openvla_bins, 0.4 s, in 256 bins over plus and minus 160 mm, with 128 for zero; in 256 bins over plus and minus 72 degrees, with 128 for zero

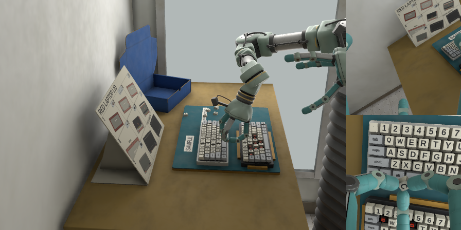R 182 86 1505, -35 89 29, 47 -10 88, 14, tips 0 -15 132, 13 7 132, -13 7 133. L 315 -92 1100, -88 23 42, 28 -47 84, 142, tips 0 82 147, 71 -41 147, -71 -41 147. Camera 802, -2 -90 -43

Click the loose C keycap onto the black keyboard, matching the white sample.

188 130 131 148 83 89 0 128 127 128 129 128 128 127 129 129 128 128 128 128 128 128 255 128 128 128 128 128 128 128 128 128
